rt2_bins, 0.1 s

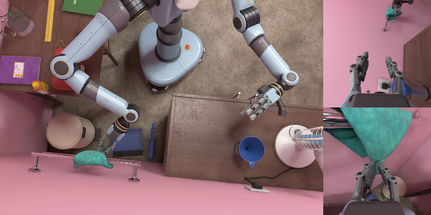R 354 -703 928, 13 -92 -38, -95 -23 21, 4. L 626 -145 1067, -3 -100 3, -20 -3 -98, 48. Camera 497 -477 2055, -11 9 -99, 64 77 0

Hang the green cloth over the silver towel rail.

0 128 128 128 128 128 128 255 128 128 128 128 128 128 138
